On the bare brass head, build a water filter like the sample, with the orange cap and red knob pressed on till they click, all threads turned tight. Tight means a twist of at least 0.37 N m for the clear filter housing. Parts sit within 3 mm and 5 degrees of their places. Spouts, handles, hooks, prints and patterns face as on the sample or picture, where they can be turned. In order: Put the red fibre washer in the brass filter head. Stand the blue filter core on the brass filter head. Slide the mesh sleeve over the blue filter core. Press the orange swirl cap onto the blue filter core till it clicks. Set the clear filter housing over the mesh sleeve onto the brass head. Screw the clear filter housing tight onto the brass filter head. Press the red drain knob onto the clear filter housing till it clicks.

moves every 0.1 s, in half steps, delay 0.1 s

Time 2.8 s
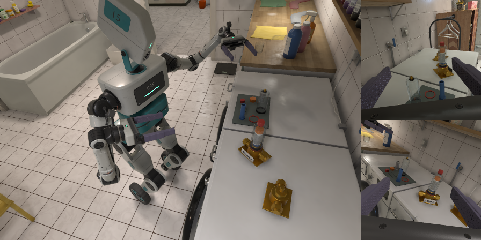C543 R471649406590516539542480412128e395711389 L571647523527512404404497473128e499691592

hold
R500496500 L500496500
R500484500e500484500 L500486500e500484500
R500470500e499470502 L500470500e498470499
R500458500e500458500 L500458500e500458500
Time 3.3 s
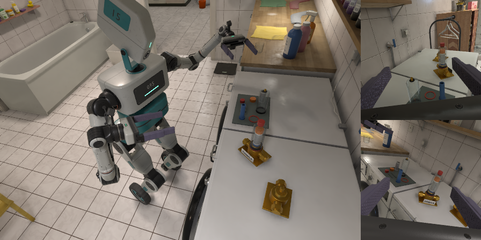C543 R471645406590517539542480412128e395707388 L571643523527512404404497473128e499687592

R500450500e503452492 L500450500e504452501
R500450500e503452492 L500450500e504452501
R500456500e501456498 L500456500e502458501
R500458500e500458500 L500458500e500458500
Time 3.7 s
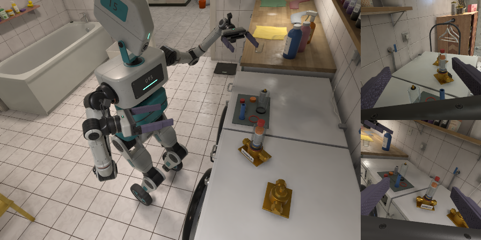C543 R471635406590517539542480411128e396697387 L571633523526512404404497473128e499677593

R500460500e499460502 L500460500e500458500
R500460500e499460502 L500458500e500460500
R500460500e499460502 L500460500e500460500
R500460500e499460502 L500460500e498460499
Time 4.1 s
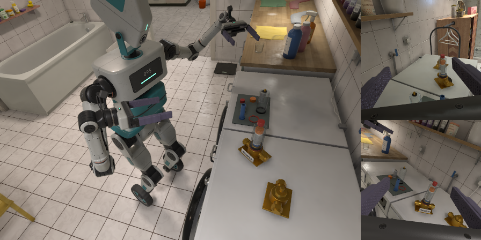C543 R471626406590517539542480412128e396688387 L571624523527512404404497473128e499668593

R500462500e499462504 L500462500e497460501
R500468500e498468511 L500468500e496464499
R500480500e498480511 L500482500e494478498
hold
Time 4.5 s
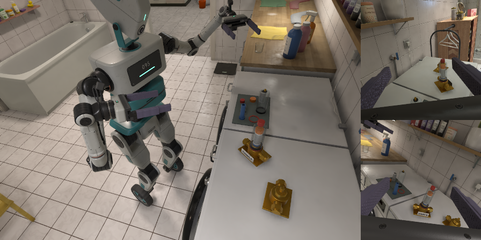C543 R471619406590516539542480412128e395681389 L571617523527512404404497473128e499661592

R500500500
hold
hold
hold
B500500498
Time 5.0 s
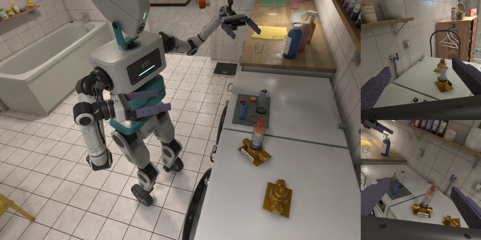C543 R471619406590516539542480412128e395681389 L571617523527512404404497473128e499661592

B500500492
B500500483
B500500473
R498500499 L499498497 B500500464
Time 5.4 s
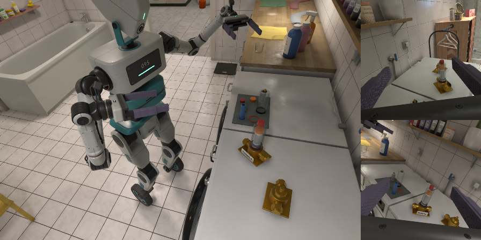C543 R468619404592517536539480410128e390681390 L572617517523512403403497476128e503661588

B500500456
B500500448
L501500498 B500500440
B500500434
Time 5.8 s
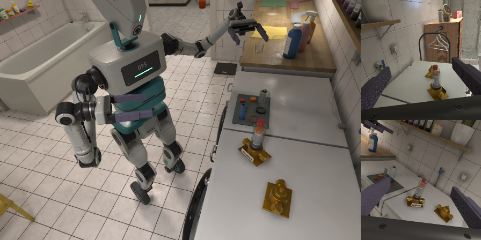C543 R455619398596517523526480405128e374681395 L573617495509512401401497490128e517661574

R498500499 B500500429
L498500499 B500500425
B500500422
B500500421
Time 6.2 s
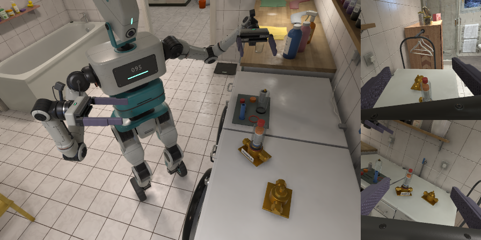C543 R432619392599516501504480402128e353681408 L569617460487512402401497513128e532661550

B500500420
B500500420
B500500422
B500500425
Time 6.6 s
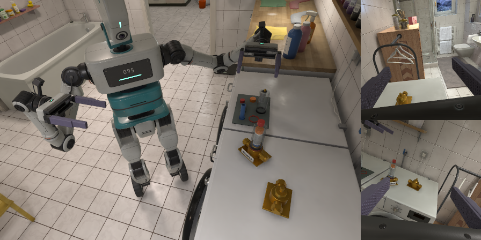C543 R407619391596516477481480404128e334681426 L557617424464512408407497536128e542661520

B500500428
B500500433
B500500440
L502500501 B500500447
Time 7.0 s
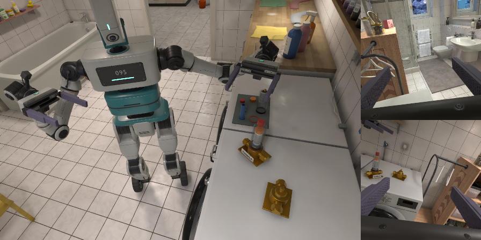C543 R385619396589516457461480410128e322681444 L539617397445512417417497555128e545661494

B500500454
R503500499 L502500501 B500500462
B500500471
L502500501 B500500481
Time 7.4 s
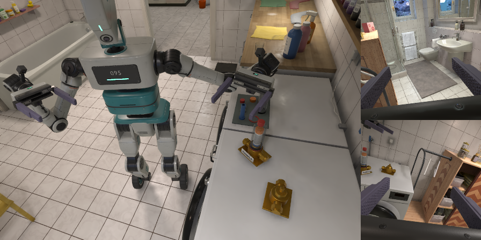C543 R373619401583517446449480416128e317681456 L525617382435512425425497566128e544661479

L503500502 B500500490
B503500497
L502500501 B512500501
B525500501
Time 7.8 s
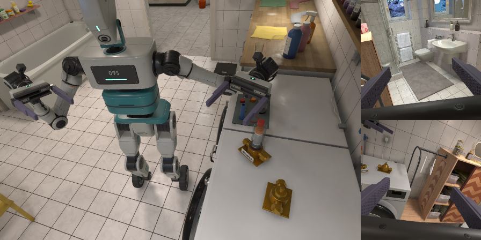C543 R370619402581516444447480418128e316681455 L522617379433512427426497568128e543661475

B537500500
B547500499
B555500500
R501500498 B560500500
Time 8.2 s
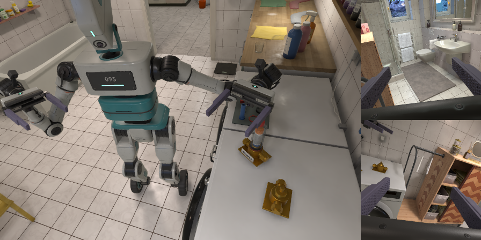C543 R369619384581516444447480418128e314681436 L520617361433512427426497567128e541661456

B563500500
B564500500
B563500500
B559500500
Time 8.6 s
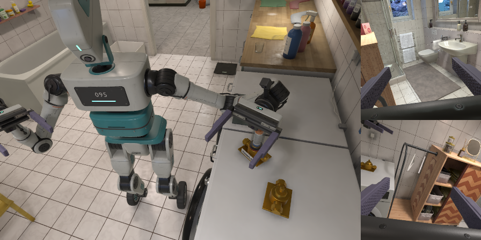C543 R366619357581517444447480417128e311681408 L517617334433512427426497567128e538661428

R500500500 B552500500
B544500500
B534500500
B522500500
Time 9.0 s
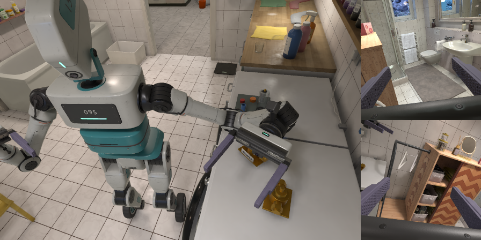C543 R363619334581517444447480417128e308681389 L515617312433512427426497567128e536661408

B509500500
B502500506
B503500518
L502500501 B507500534
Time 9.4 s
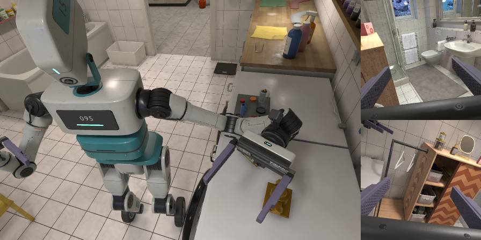C543 R364619330582516445448480417128e309681383 L516617309434512426425497567128e536661408

B511500548
R503500499 L502502501 B513501559
R503500499 B514501567
L502500501 B515501571
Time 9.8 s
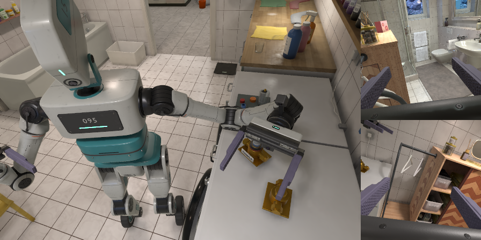C543 R379619320589516458461480410128e317681362 L532617322446512417416497554128e537661425

L502500501 B515501571
B514501567
B512501560
B510500550
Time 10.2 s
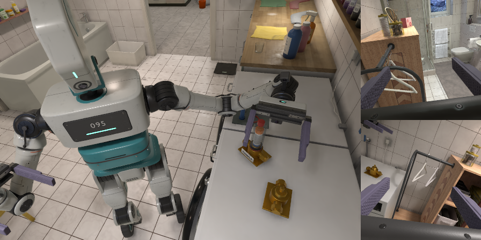C543 R402619309596517478481480404128e332681338 L551617344464512407407497535128e534661445

L498500499 B508500537
R497500501 B505500522
L498500496
R497500501 B500500501
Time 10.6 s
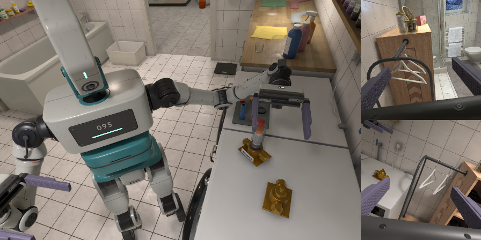C543 R413619306598517487491480402128e338681330 L558617355474512404404497526128e531661452

L498498499 B500500502
B501500505
B501500506
B502500508
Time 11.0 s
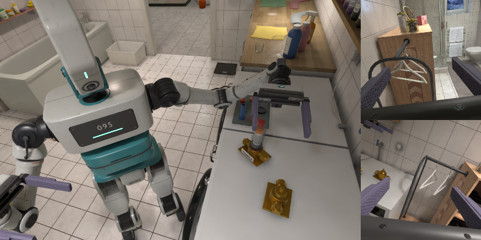C543 R413619306598517488491480402128e339681329 L558617356474512404403497525128e531661453

B502500509
B502500511
B503500512
B503500513
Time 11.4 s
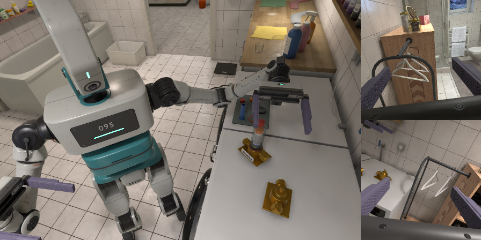C543 R416619305598517491494480402128e342681326 L560617360477512403403497523128e530661456

R500500500 B503500514
B503500515
B503500516
B503500517
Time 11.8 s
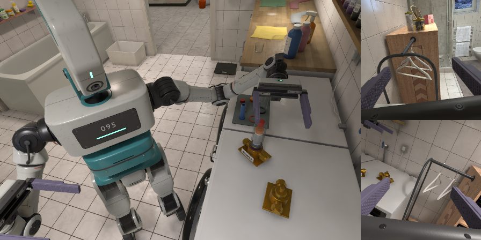C543 R421619304599516495499480402128e346681322 L562617365481512402402497518128e528661460

B504500517
B504500517
B504500517
B503500518
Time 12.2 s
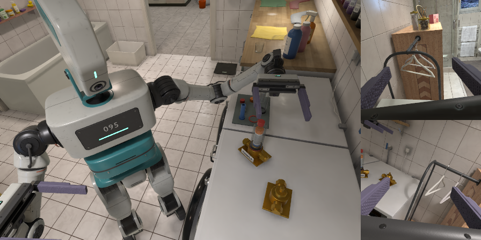C543 R428619303599517500504480402128e352681317 L565617371487512402401497513128e526661464

B503500518
B504500517
B504500516
B503500515
